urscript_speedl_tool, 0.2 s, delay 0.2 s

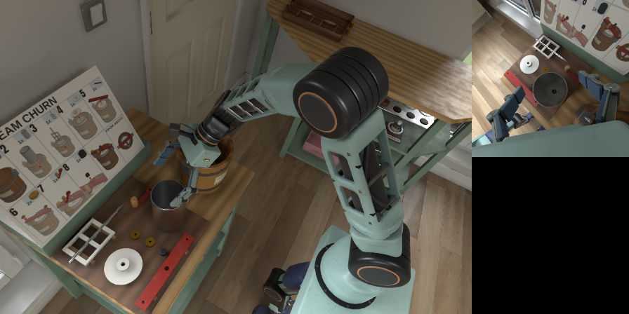R -71 740 467, -50 83 -25, -44 0 90, 125. Base. Camera 1749, 12 78 61, 99 -16 0

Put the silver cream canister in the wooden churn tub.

speedl(in_tool([-0.060, -0.031, 0.080, -0.01, -0.04, 0.00]), a=5)
rq_move(39)
set_base([0.000, 0.000, 0.00])
